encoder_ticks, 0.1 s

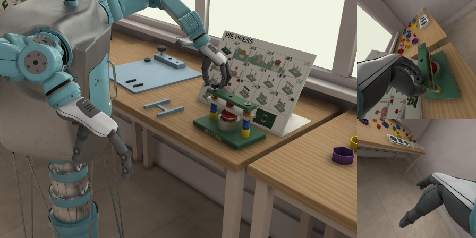R joints 73 135 -62 139 -89 52 -148, 270 -479 258, 0 0 -100, 96 -29 0, 96, tips 15 -12 123, 21 106 124, 4 106 125. L joints 113 65 -115 125 61 -50 51, 471 232 158, 1 -1 -100, -93 36 -2, 36, tips 15 -21 124, 24 -72 126, 7 -72 125. Torso joints 320. Base. Camera 496 -1176 710, -9 89 -44, 99 11 1
2880,3584,1346,3632,1031,2639,360,96,15,-12,123,21,106,124,4,106,125,3333,2787,741,3469,2742,1481,2629,36,15,-21,124,24,-72,126,7,-72,125,320,0,0,2048

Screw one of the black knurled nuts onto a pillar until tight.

2880,3584,1346,3632,1030,2639,360,96,15,-12,123,21,106,124,4,106,125,3299,2712,781,3508,2625,1255,3004,36,15,-21,124,24,-72,126,7,-72,125,320,0,0,2048
